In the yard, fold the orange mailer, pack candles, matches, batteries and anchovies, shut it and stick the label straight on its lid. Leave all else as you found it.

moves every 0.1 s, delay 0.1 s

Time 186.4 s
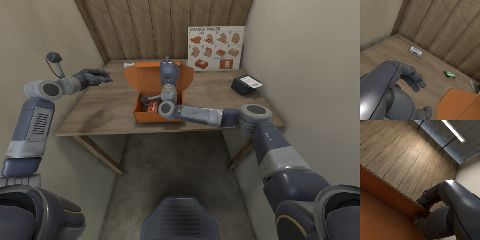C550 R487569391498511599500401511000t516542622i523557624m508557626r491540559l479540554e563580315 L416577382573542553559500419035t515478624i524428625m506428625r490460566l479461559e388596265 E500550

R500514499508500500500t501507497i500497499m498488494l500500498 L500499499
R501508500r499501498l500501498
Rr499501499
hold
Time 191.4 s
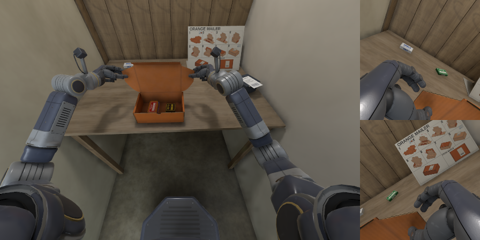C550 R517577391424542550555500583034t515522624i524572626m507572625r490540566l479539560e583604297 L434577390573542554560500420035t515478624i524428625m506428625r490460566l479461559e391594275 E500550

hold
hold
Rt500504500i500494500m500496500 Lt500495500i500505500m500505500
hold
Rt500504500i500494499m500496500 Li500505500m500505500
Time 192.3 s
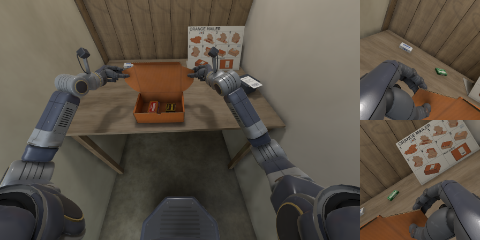C550 R517577391425542550555500583019t515528624i524561625m507564625r490540566l479539560e583604297 L434577390573542554560500420018t515471624i524438625m506438626r490460566l479461559e391594275 E500550

Rt500504500i500495500m500495500 Li500505500m500506500
Rt500504500i500495500m500495500 Lt500496500i500505500m500506500
Rt500504500i500495500m500495500 Lt500496500i500505500m500506500
Rt500504500i500495500m500495500 Lt500496500i500506500m500506499
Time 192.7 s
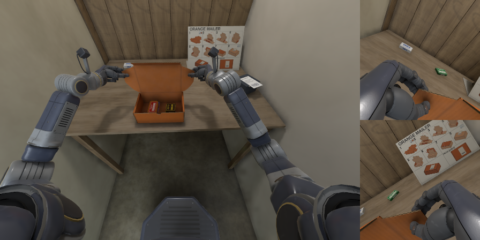C550 R517577391425542550555500583010t515532624i524556625m507559625r490540566l479539560e583604297 L434577390573542554560500420008t515467624i524443626m506444626r490460566l479461559e391594275 E500550

Rt500504500i500495500m500495500 Lt500498500i500506500m500501499
Rt500504500m500495500 Lt500496499i499502499m500503498
Rt500503499i499498499m500499499 Lt501488496i498504497m499506497r500500498l500500498
Rt501510497i498495498m499496498r500500498l500501498 Lt502481493i498506496m499510496r500500497l501500497
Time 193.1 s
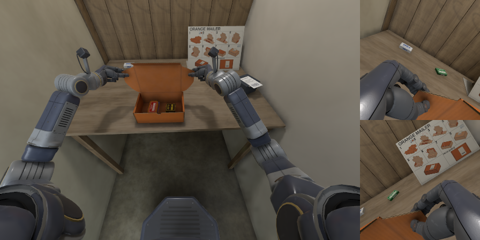C550 R517577391424542550555500583003t515535625i524552626m507554626r490540566l479539560e583604297 L434577390573542554560500420002t515465624i523448625m506446625r490460565l479461559e391594275 E500550

Rt502517494i498493497m499493496r500500497l500500497 Lt502481493m499510495
R500500496t502519492i498492496m499492495 L501499496i499505498m499511495r500500497l501499497
R500499492500501500500t502519493i498491497m499491496r500500497l501500497 L502499489500499500500r500500497
R499499488500503500500i498491497m499491496r500500497 L503499484500497500500i499506498l500500498
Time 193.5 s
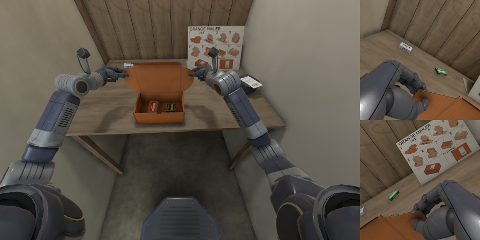C550 R517577390425542550555500583000t515538623i523550625m506553625r490540563l479539557e583605296 L435577389573542554560500420000t515463624i523449624m506447626r490460562l479460556e391595274 E500550

R497499486500504500500l501501498 L505499482500496500500t502483493m499511494r500500497l500500498
R494500484500506500500r500500497l500500498 L509499482500494500500
R490500481500508500500 L513500481500492500500m500512494r500499497l500499498
R484500480500510500500r499500497l500500498 L518501481500490500500
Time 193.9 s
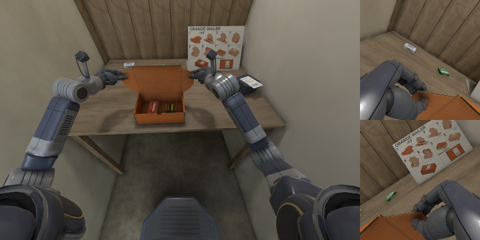C550 R516577385429542556562500578000t515539624i524550625m506553625r491540560l479540554e580607295 L436577382568543560566501425000t514461623i524449624m505446626r490460559l479460553e393600270 E500550

R480501480500512500500 L523501482500488499500e511511506
R476502481500514500500 L526501484500486499500t503486495i498508497r499499499l500499499
R474503484500515500500i496489495m500493496r500501499l500501499e471494514 L528502487500485500500
R475504487500514500500i496489495m500495497e472492514 L528504489500486500500
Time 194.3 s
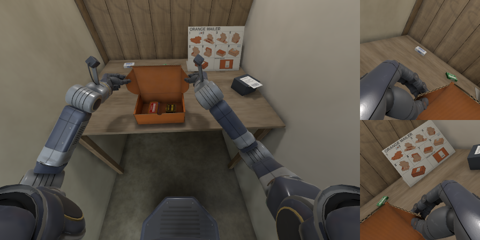C550 R509577377444542571579500562000t517538624i524552626m506551624r490540558l479540552e570607299 L444577375552542574582500443000t516463624i524448625m507449625r490459557l478459552e398604275 E500550

R477506488500511500500 L526505490500489500500t501482493m498509495r500499499l500499499
R480508486500505500500t499518493r500501499l500501499 L523508488499495500500
R485512484 L519512486499501500500
R488517482499495500500 L515517485499505500500t500483494r500499499e502512486
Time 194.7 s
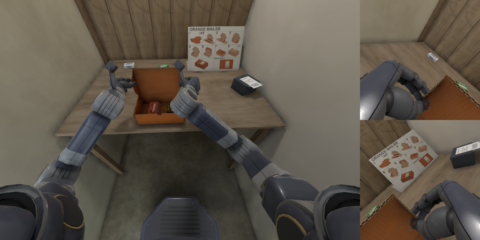C550 R504580372455541579587499550002t517538624i524556627m507554625r490541557l478541551e562607301 L448580370541541582589501455003t517463624i525444626m505447626r490458556l478458551e404608278 E500550

R490521482t499517493r500502499 L513521484498507500500e500514479
R491523483498493500500 L512523486498507500500e502515476
R491525486498492499500 L511525488498507500500e504516474
R492525488 L510525490498507499500e504515474
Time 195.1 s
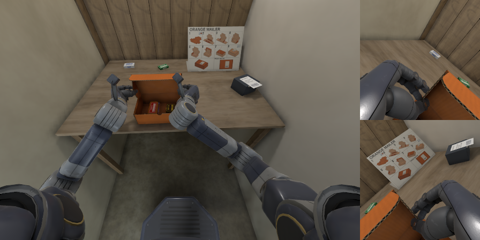C550 R504587366452541578585499553005t516537624i525558627m507555625r490543556l478541551e565614295 L449587364543541581588502452004t516463624i526441627m505446626r490457555l478458551e405614268 E500550

R493523490498493500500 L508523492498507499500
R497520493498493500500 L505519494498508500500
R503516495498493500500 L499515496498507500500i495516494
R504512497 L498511498
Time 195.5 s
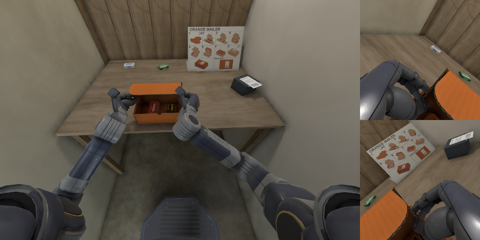C550 R505593363449541576583499556004t514537624i525558627m507554625r490543556l478541551e569619287 L448593361546541579586502449005t514464624i526442627m505446626r490457555l478458551e406619257 E500550

R501507499t502517494i495480492 L501506499i495517493
L503503500498504500500
hold
L503502500
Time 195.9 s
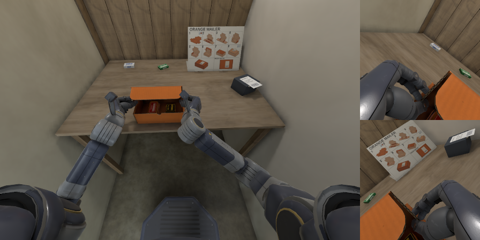C550 R506595362447541575582499558003t514537624i521555627m507554625r490543556l478541551e570620285 L447595360548542577584501446003t515464624i526444626m505447626r490457555l478458551e406619255 E500550

hold
Le503502500
Le513509498
Le521514498
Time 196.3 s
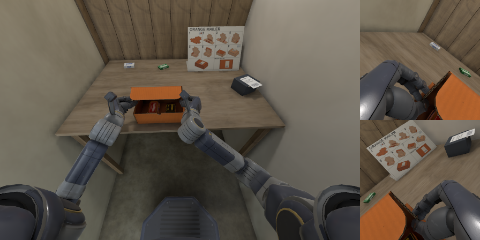C550 R506595362447541574581499558003t514537624i521555627m507554625r490543556l478541551e570620285 L447595360548542577584501446004t515464624i526444626m505447626r490457555l478458551e409621255 E500550

Le523514498
Lt502483494i495515494m500510495e523513498
L503501501499502500500t501492498i498507498m500504498
L503500500499501500500t500501500i500499500m500499500
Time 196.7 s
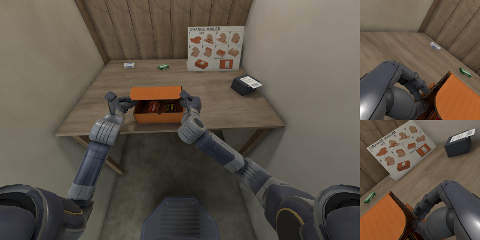C550 R506595362447541574581499558003t514537624i521555627m507554625r490543556l478541551e569620285 L447595360548542577585501447004t515464624i525444626m505446626r490457555l478458551e417626254 E500550

Lt500502500i501498500m500498500
L502499499t500503500i500497500m500497500
L500498494500501500500t500504500i500497500m500496500
L499497487t500509500i501488500m500488500r500501502l500501501
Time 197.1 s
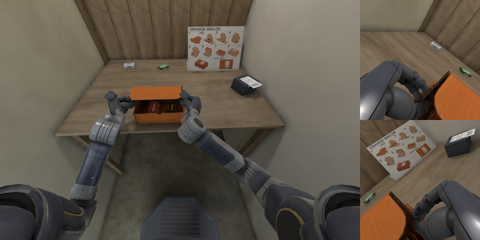C550 R506595362447541574581499558003t514537624i521555626m507554625r490543556l478541551e569620285 L447595359548542577584500446010t515467624i526440626m505444626r490457555l478458551e418626254 E500550

L497497480t500517500i499483498m500481499r500502506l501503503
L495498476t500523500i499480499m500477500r500501504l501502506
L491498477498502500500t500524500i498478499m501477500r500501507l500501504
L486497479497505502500t500514500m501484500l500500502
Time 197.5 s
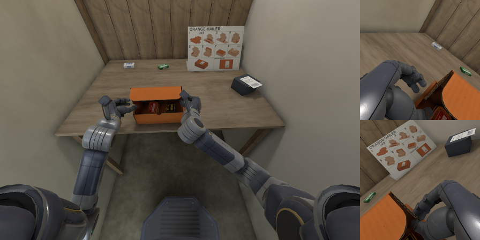C550 R506595362447541574581500558002t514537624i521555626m507553625r490543556l478541551e569620285 L445594350549543576584500445058t515491625i525417626m506418626r490459561l478460556e423629246 E500550

L478497481495509504500i499492500r500501505l500500502
L471497481492512506500r500500502
L477490487492515510500e446470494
L491480495494519515500l500500502e438458508
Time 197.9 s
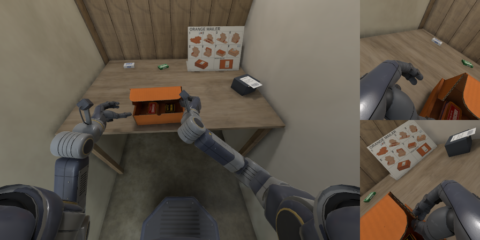C550 R506595362447541574581500558002t514537624i521554626m507553625r490543556l478541551e569620285 L436593342555553565576501435072t515497624i524409625m506410625r490460566l478460557e409622240 E500550

L500474501496521517500e442452518
L502472503496521517500e451450522
L503469503496521520500l501501501e458444526
L504466503496523525500
